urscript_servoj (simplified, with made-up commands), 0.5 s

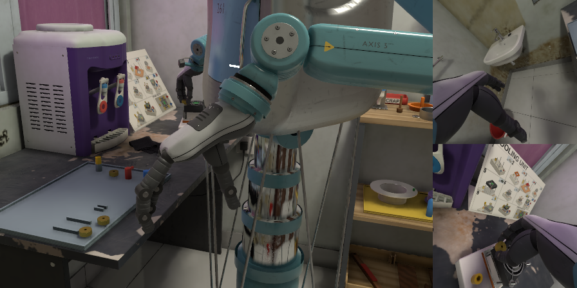R joints -39 -2 71 111 25 -58 25, -18 -616 843, 0 1 -100, 10 -100 -1, 17, tips 14 30 124, 24 63 125, 6 62 125. L joints -21 56 3 134 29 -64 38, 350 340 921, 0 0 -100, -100 0 0, 96, tips 15 12 123, 21 -106 124, 4 -106 125. Torso joints 380. Base. Camera 533 788 1163, -41 -86 -31, -90 43 2
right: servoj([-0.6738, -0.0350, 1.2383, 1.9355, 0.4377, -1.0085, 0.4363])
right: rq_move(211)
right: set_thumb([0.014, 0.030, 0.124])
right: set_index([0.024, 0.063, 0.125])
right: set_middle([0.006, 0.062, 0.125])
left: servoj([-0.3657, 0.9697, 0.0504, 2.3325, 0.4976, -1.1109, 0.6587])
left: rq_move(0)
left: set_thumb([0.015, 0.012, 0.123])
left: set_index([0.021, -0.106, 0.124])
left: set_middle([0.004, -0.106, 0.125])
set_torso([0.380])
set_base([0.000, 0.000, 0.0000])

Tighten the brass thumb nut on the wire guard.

right: servoj([-0.2685, 0.0656, 1.2589, 1.8825, -0.2781, -1.6623, 1.2773])
right: rq_move(250)
right: set_thumb([0.018, 0.042, 0.121])
right: set_index([0.022, 0.055, 0.123])
right: set_middle([0.006, 0.057, 0.123])
left: servoj([-0.3672, 0.9708, 0.0532, 2.3348, 0.4992, -1.1118, 0.6594])
set_base([0.000, 0.000, -0.0001])
